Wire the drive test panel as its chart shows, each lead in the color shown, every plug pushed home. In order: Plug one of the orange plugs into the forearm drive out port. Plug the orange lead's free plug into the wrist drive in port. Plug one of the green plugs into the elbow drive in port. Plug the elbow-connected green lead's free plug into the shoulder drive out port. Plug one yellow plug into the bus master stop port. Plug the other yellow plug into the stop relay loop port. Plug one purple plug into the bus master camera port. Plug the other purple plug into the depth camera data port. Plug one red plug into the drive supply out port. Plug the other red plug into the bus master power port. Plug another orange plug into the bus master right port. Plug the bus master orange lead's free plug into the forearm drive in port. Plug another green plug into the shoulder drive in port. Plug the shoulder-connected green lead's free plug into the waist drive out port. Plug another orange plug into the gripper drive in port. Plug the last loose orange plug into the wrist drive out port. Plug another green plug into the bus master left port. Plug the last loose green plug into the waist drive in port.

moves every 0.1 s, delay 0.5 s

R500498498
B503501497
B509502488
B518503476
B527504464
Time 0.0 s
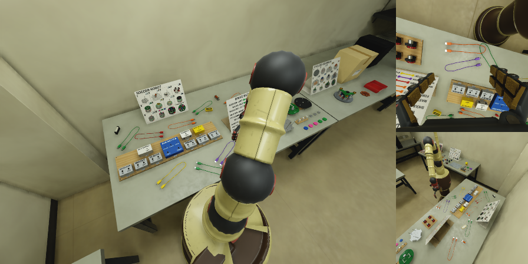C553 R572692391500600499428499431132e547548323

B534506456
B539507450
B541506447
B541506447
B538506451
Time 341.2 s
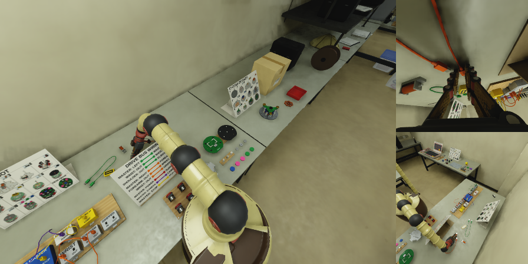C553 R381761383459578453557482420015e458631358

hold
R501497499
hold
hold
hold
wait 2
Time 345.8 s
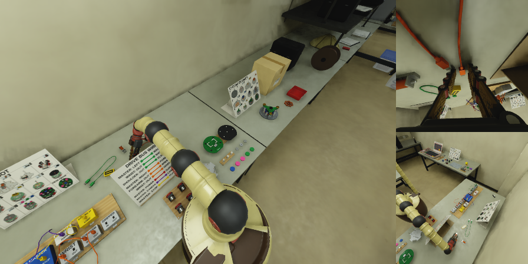C553 R381761382470577444573482435029e457643357

hold
hold
R502495499
R502491499
R501483499
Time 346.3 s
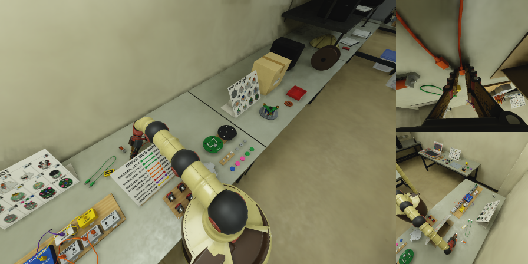C553 R380761383469577444573482435015e457643357

R501477499
R501476499
R502481499
R502489499
hold
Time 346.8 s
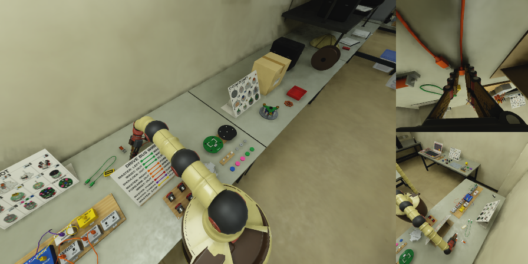C553 R381758382469577445573482434015e457639357

R501498499
hold
hold
hold
R502497499
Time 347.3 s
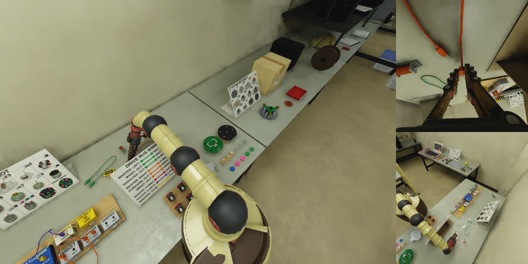C553 R380751383470578445573482434015e457633357

hold
hold
hold
R501482499501500500500
R500466499503499499500
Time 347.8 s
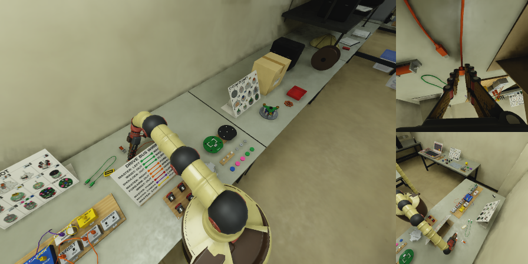C553 R380751382470577445573482434015e457632357

R496452499510497495500
R493451495516495491500
R487453494520494489500
R485458493521493487500
R487461494522493487500
R490461497522493487500
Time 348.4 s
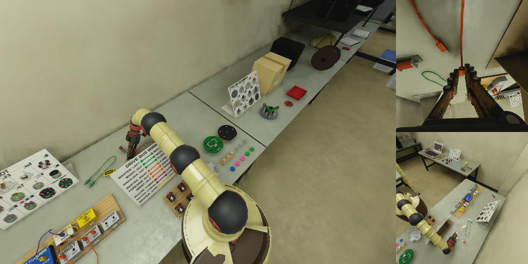C553 R380740382472581449574484434015e456619354

R494462498522493488500
R496462499523493488500
R498462499523494487500
R499461500523494487500
R500462501523494487500
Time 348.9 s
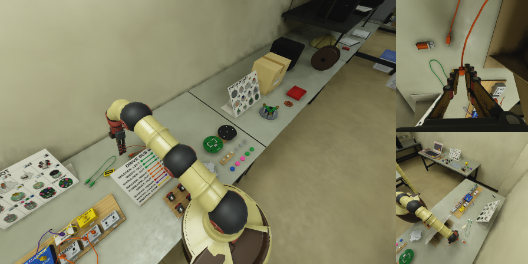C553 R374719380495598481579492439015e449595337

R500461502523493488500
R501460501523493487500
R502458501523494487500
R502457501523494488500
R502454502523494488500
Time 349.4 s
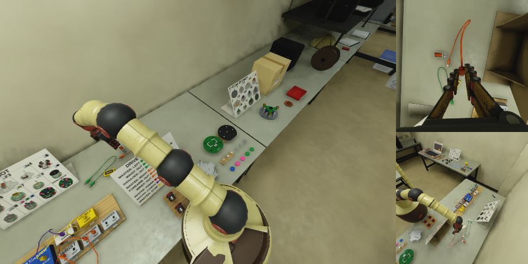C553 R372702380514597517584497446015e444583321

R501449501522494488500
R501445501520495489500
R501439501513497493500
R502436500506499497500
R503436501
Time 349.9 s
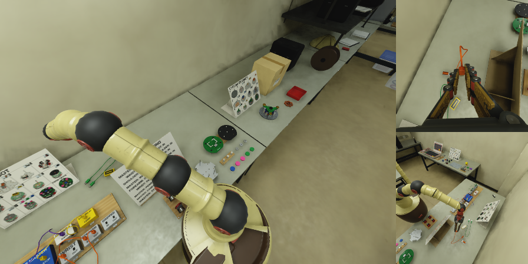C553 R372679382530575559590498457015e441578307

R503441500
R502451500
R501461500
R501471500
R502479500
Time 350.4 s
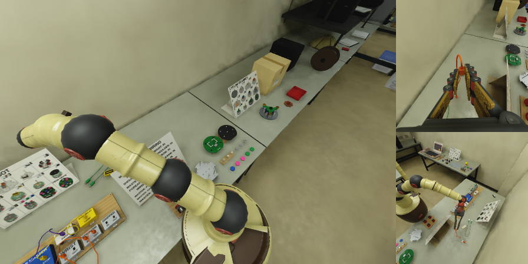C553 R372652382533559574592497461015e445569301

R503489500
hold
hold
hold
hold
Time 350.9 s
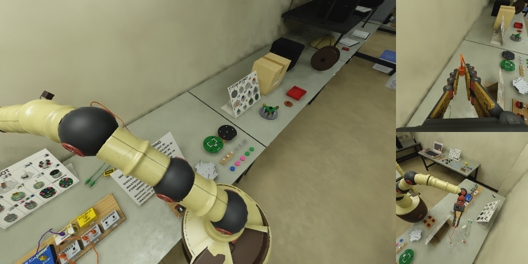C553 R372631382533559573592496461015e448565300

hold
hold
hold
hold
hold
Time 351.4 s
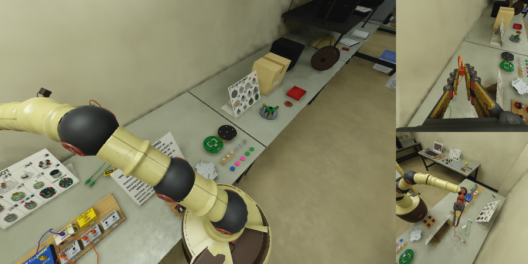C553 R372630382533559574592496461015e448564300

hold
hold
hold
hold
B500503500
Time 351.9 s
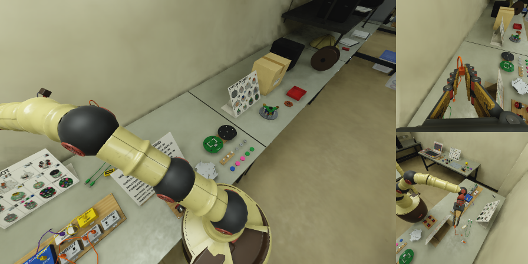C553 R372630382533559574592497461015e448564300

B500509500
B500518500
R500499498 B500527500
B500536500
B500543500
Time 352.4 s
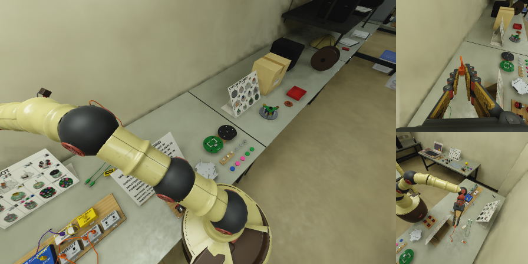C553 R372630382533559574592497461015e448564299

B500549500
B501554500
B501557500
B500559500
B500561500
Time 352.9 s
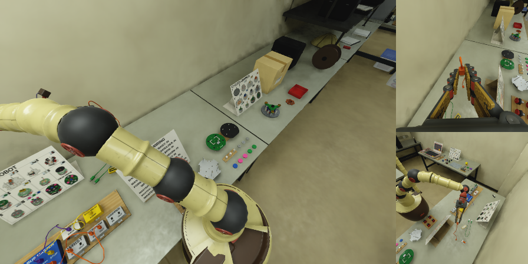C553 R371630382533559574592497461015e445565297

B500560500
B500558500
B500555500
B500550500
B500543500
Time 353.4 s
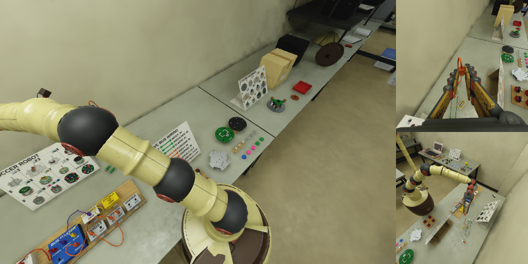C553 R372630382533559574592496461015e446564297

B500536500
B500529500
B500520500
B500511500
hold
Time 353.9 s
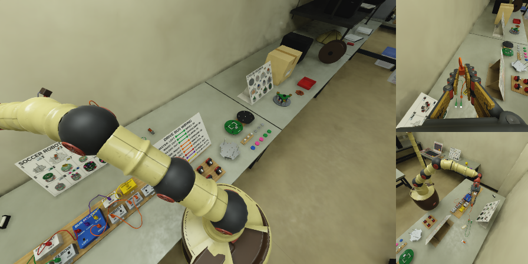C553 R373630383533559574592496461015e448564299

hold
hold
hold
hold
hold
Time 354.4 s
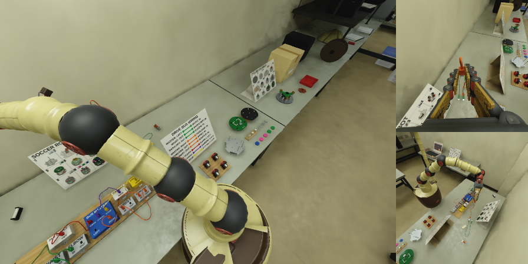C553 R373630383533559574592496461015e449564301

hold
hold
hold
hold
hold
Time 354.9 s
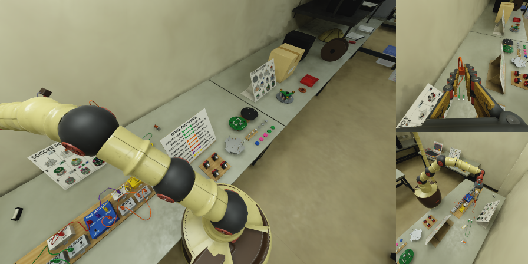C553 R372630382533559574592497461015e448564300

hold
hold
hold
hold
hold
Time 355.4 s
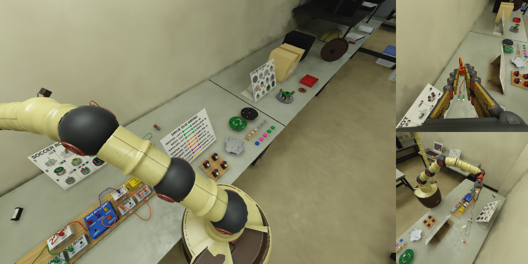C553 R372630382533559574592497461015e448564300

hold
hold
hold
hold
hold
